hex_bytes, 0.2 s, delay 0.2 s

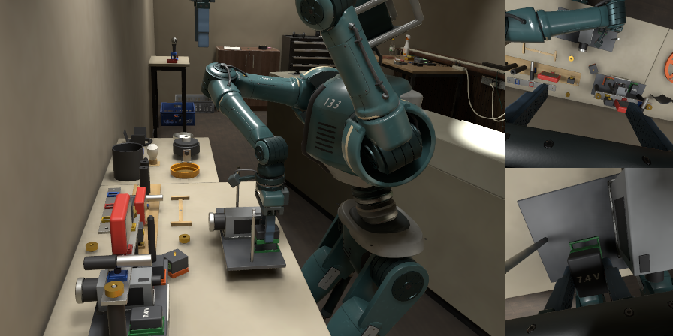R 56 536 983, 0 100 -1, -16 1 99, 38. L -104 87 996, 0 100 0, 17 0 -99, 110. Base. Camera 628, 1 35 94, 100 -4 0

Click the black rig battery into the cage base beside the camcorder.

8177FD85A800800800C40800800800800800800000800800800
